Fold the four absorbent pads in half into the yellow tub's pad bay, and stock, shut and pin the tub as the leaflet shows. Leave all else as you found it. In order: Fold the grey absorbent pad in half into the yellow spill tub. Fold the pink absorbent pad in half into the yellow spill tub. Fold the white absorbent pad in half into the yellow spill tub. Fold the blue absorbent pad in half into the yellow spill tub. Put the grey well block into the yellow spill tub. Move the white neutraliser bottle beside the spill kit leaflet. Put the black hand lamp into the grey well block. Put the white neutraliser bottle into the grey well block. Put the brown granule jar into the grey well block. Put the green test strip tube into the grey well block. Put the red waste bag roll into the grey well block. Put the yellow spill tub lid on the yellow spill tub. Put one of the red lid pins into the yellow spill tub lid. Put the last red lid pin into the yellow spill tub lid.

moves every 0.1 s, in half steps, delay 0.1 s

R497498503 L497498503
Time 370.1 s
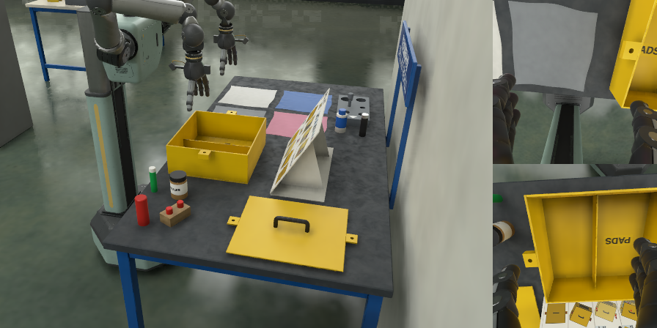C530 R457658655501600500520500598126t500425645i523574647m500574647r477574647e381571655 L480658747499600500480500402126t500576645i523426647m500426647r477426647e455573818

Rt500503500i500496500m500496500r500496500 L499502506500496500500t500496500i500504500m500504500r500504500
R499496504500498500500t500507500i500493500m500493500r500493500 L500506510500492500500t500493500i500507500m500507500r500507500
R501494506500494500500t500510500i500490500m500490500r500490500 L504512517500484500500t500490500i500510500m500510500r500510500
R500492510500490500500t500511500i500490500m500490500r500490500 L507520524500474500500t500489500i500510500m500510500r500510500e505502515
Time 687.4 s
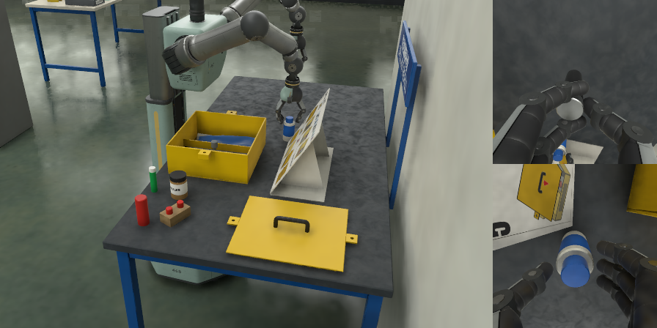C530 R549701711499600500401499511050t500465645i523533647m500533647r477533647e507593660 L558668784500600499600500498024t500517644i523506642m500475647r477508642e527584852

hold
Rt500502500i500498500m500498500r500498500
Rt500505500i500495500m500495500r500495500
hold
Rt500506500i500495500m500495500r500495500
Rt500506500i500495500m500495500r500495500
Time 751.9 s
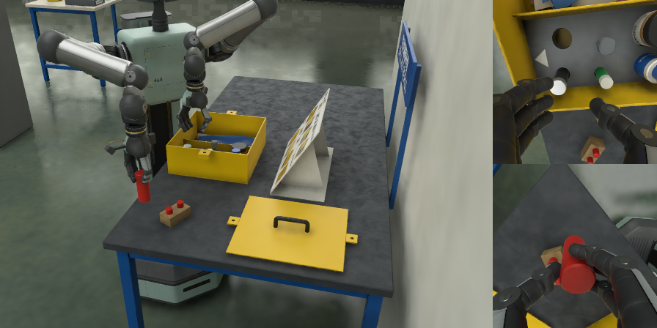C530 R423683563500600499438501579032t500477644i523503645m500526646r477516646e360596599 L457680643497600498592502460041t500526645i523467646m500468647r477468647e517580682

R522444565e504450528 L571454514500508498500
R524456575e503462521 L573464523500508498500
R525466581e503476515 L575472529500508498500
R526478584e509472516 L574480535500510498500
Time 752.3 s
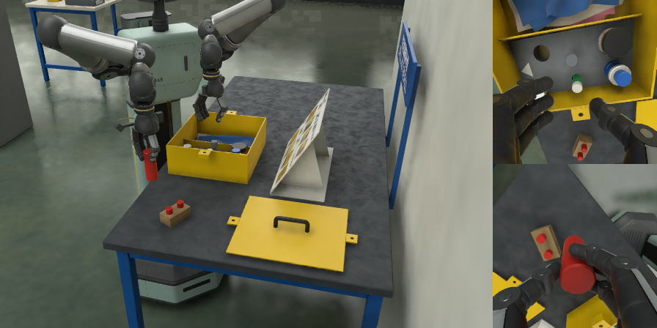C530 R428672577500600499438501579032t500477644i523503645m500526647r477516646e359586604 L473672646499600499589500455041t500526645i523467646m500468647r477467647e525576695

R528486584e514468520 L572486537500510498500
R527490588e515476514 L569490538500508498500
R525490588e515486507 L569492538500508498500
R528490586e519488506 L569492538500508498500
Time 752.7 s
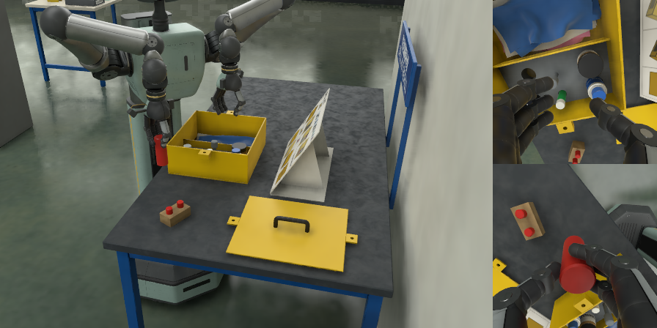C530 R434670596500600499438501579032t500477644i523503645m500526647r477516646e361580607 L488669654499600498586500448041t500526645i523467646m500468647r477467647e534577710

R526492586e523490505 L567492538500508500500
R526494584e527490506 L561492537500508500500
R526494582e531490507 L556492535502508498500
R523496579e534490506 L550494532502506498500
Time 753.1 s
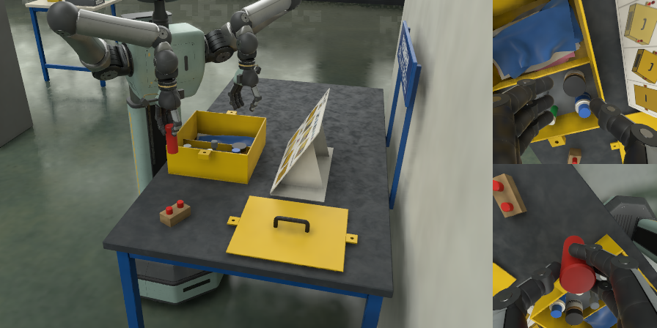C530 R440669614500600499438500579032t500477644i523503645m500526647r477516646e366578609 L503667662499600498582500443041t500526645i523467646m500468647r477467647e542580725

R521500579e536492506 L545496529500506498500
R521502579e539494507 L539498525500506498500
R522504577e543494508 L534498524500506498500e505504532
R522504575 L532498524e499496533
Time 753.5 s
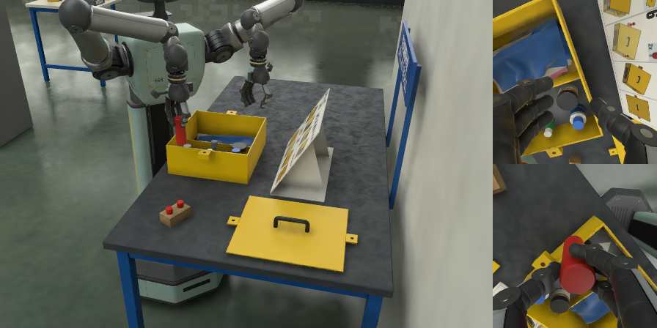C530 R445669631500600499438500579032t500477644i523503645m500526647r477516646e374575611 L513667667499600499579500439041t500526645i523467646m500468647r477467647e545584734

R520504574 L528498523500504500500e499500531
R518504574e550506505 L528498523500504500500
R520504572500500498500 L528498521500504498500
R521506570 L528500521500504498500
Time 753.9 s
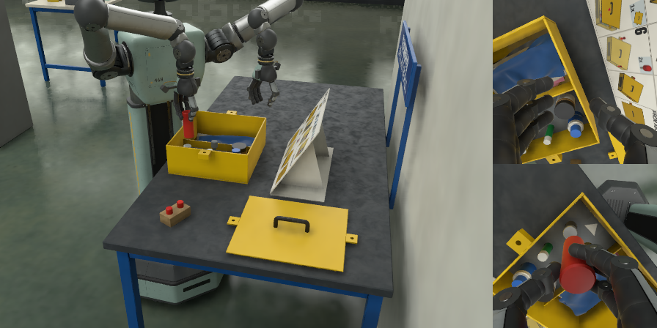C530 R450670647500600499438500579032t500477644i523503645m500526647r477516646e385574613 L520667672499600499578500437041t500526645i523467646m500468647r477467647e545585742

R518504566m500487496r500486495 L524500520500504500500
R511502550 L517498516500504500500
R505500532 L510498510
R501500515
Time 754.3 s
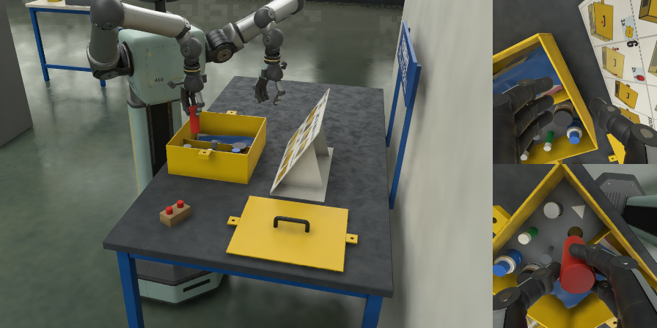C530 R454671660500600499438501579031t500477644i523503645m500526646r477516646e396574617 L525667676499600499576500435041t500526645i523467646m500468647r477467647e547589747

hold
Ri500500501
hold
L498498502
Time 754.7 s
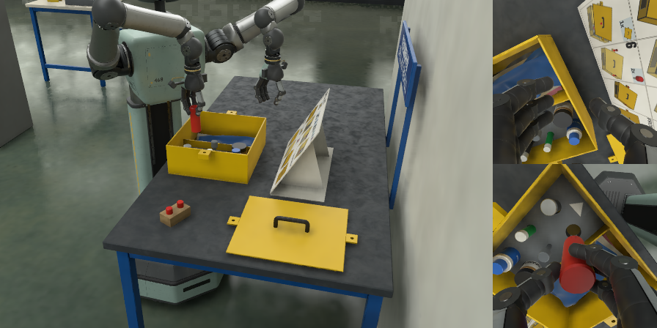C530 R454671660500600500438500579031t500477644i523503645m500526646r477516646e397574617 L526667676499600499576500435041t500526645i523467646m500468647r477467647e547589747

hold
hold
R494500499 L494496499
hold
hold
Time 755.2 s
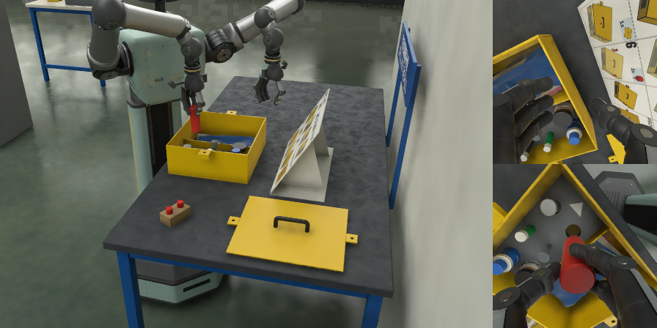C530 R454671660500600500438500579031t500477644i523503646m500526646r477516646e397575617 L525667676499600499576500435041t500526645i523467646m500468647r477467647e547589747

hold
R498504502
R500510500
R500522498502500502500
R501532496503500503500
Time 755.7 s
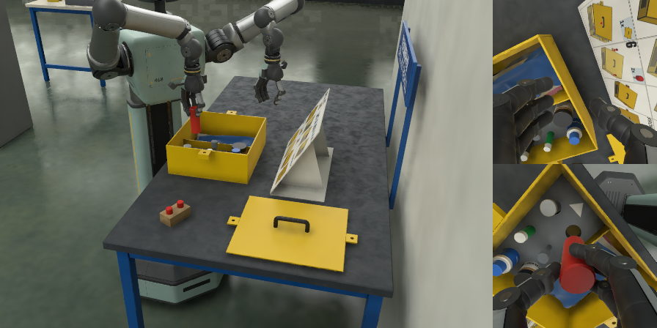C530 R454673660500600500438500579031t500477644i523503646m500526646r477516646e397575617 L525667676499600499576500435041t500526645i523467646m500468647r477467647e547589747

R501536496504500501500t500516495i500499499m500486496
R498534498504500501500
R498532498
R498532500
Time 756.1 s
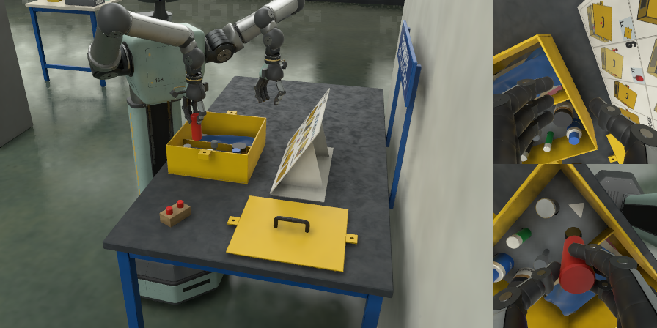C530 R455680659498600502438497579032t500476645i523502645m500526646r477515646e401580614 L525667675499600499576500435041t500526645i523467646m500468647r477467647e547589747

R498530500500500500500
R498528502e515510499
R498524502
R496522501
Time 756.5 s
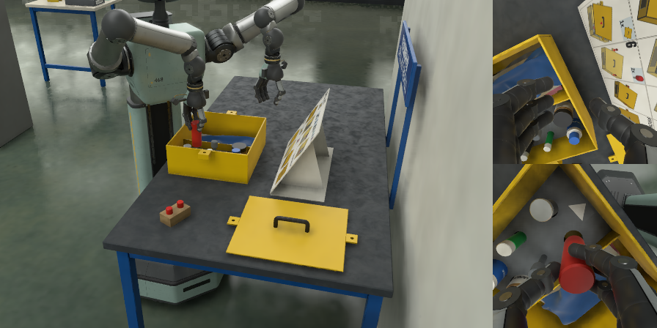C530 R455687659498600503438496579032t500476645i523502645m500526646r477515646e404584613 L525667676499600499576500435041t500526645i523467646m500468647r477467647e547588747

R496516501
R496510501
R498504502
hold
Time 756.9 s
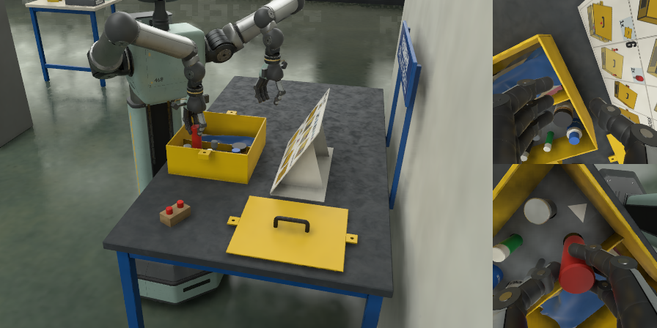C530 R455691659498600503438496579032t500476645i523502645m500526646r477515646e406586613 L525667676499600499576500435041t500526645i523467646m500468647r477467647e547588747

hold
hold
R496500499
R498502500
R498504500
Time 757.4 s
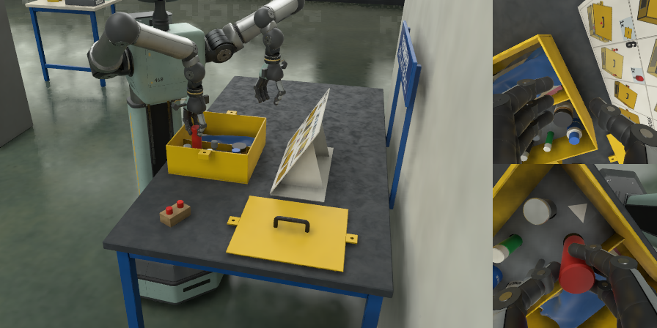C530 R455692659498600503438496579032t500476645i523502645m500526646r477515646e406586613 L525667676499600499576500435041t500526645i523467646m500468647r477467647e547588747

R498508500i500501500
R498510500
R498510502
R498508502
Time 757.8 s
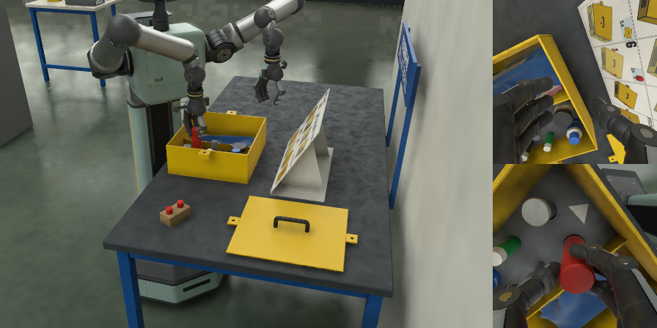C530 R455694659498600503438496579032t500476645i523503645m500526646r477515646e407587612 L525667676499600499576500435041t500526645i523467646m500468647r477467647e547588747

R496508501
R498506500
hold
R498500502
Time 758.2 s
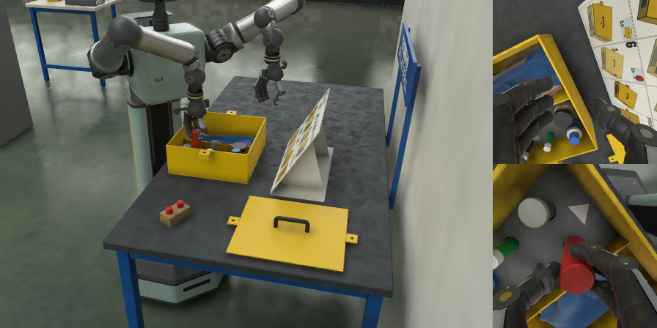C530 R455696659498600503438496579032t500476645i523503645m500526646r477515646e408588612 L525667676499600499576500435041t500526645i523467646m500468647r477467647e547588747

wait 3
R498500500
R498504500
R498510502
R496514501
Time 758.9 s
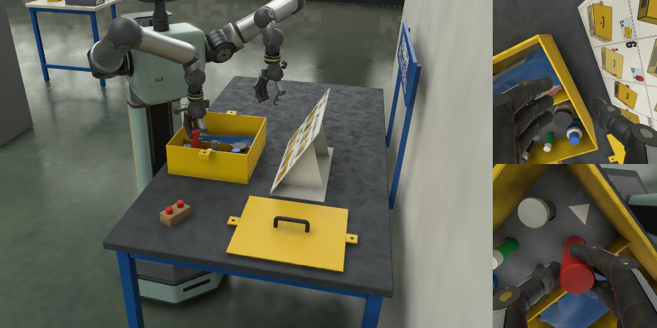C530 R455696659498600503438496579032t500476645i523503645m500526646r477515646e409589612 L525667676499600499576500435041t500526645i523467646m500468647r477467647e547588747

R496518501
R498518502
R498516502
R498516502
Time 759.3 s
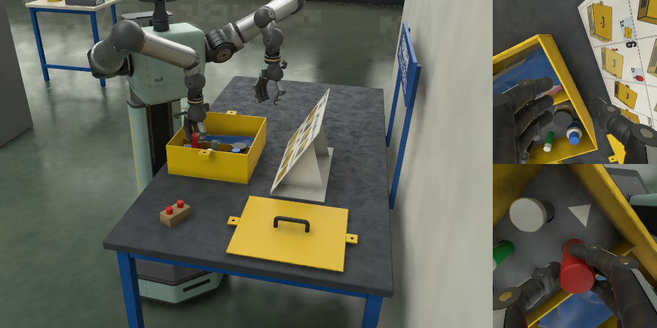C530 R455700659498600503438496579032t500476645i523503645m500526646r477515646e411592611 L525667676499600499576500435041t500526645i523467646m500468647r477467647e547588747

R498512502
R498506502
hold
hold
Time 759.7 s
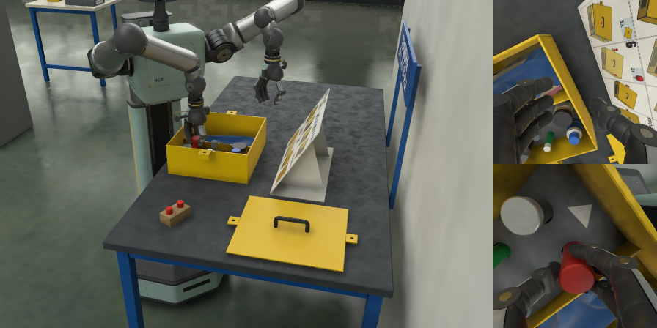C530 R455703659498600503438496579032t500476645i523503645m500526646r477515646e412593611 L525667676499600499576500435041t500526645i523467646m500468647r477467647e547588747

hold
Rt500508498m500493498r500493498
Rt500499500m500499500r500499500
Rm500501500r500501500
Ri500501500
Rt500500499i500502500m500501500r500501500
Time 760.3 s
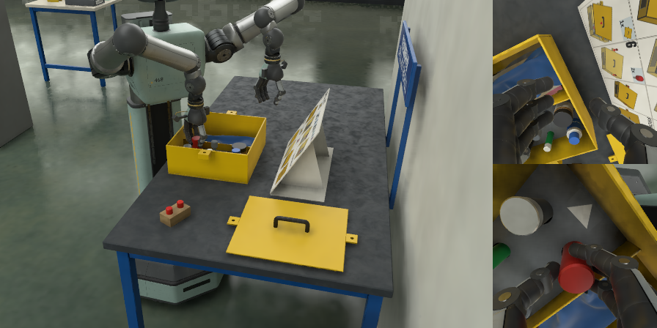C530 R455703659498600503438496579034t500474645i523503645m500527647r477516647e412594611 L525667676499600499576500435041t500526645i523467646m500468647r477467647e547588747

Rt500499500i500503500m500501500
Rt500495500i500507501m500505500r500505500
Rt500490500i500516501m500509500r500513499
Rt500489500i500522501m500511500r500519499
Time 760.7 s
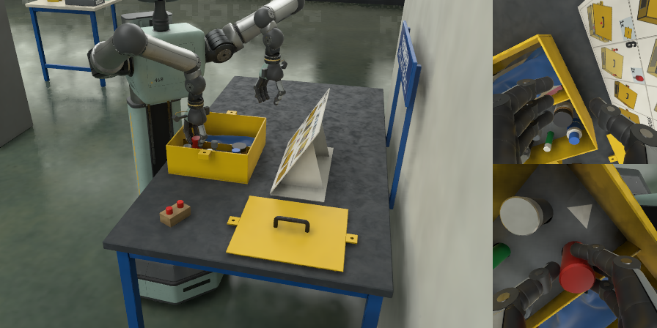C530 R455703659498600503438497579038t500473645i523506645m500529647r477518647e412594611 L525667676499600499576500435041t500526645i523467646m500468647r477467647e547588747

Rt500488500i500526500m500511500r500516499
R498500500t500493500i500520501m500507500r500509500
Rt500497500m500503500r500502500
Rm500499500
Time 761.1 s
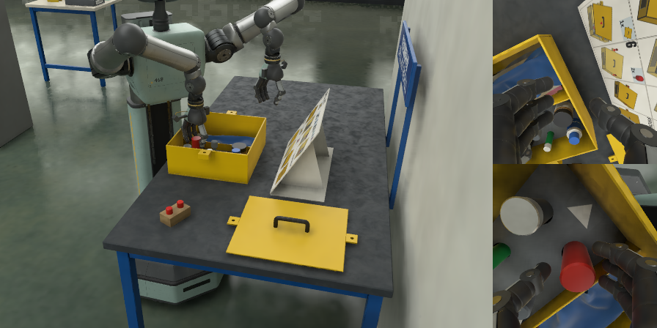C530 R455703659498600503438497579061t500462645i523531646m500541647r477536646e412594611 L525667676499600499576500435041t500526645i523467646m500468647r477467647e547588747

Rt500501500i500501500m500498500
Rm500497500
Rm500497500
Rt500501500m500497500
Rm500497500
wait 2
R498496502
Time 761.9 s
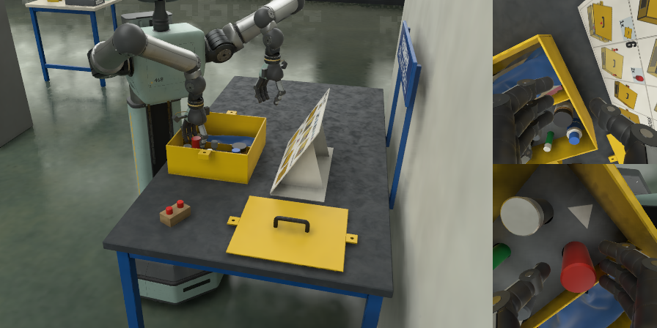C530 R455703659498600503438496579057t500462645i523536647m500536647r477536646e412594611 L525667676499600499576500435041t500526645i523467646m500468647r477467647e547588747

R498488502
R496476501
R498464500
R498456500
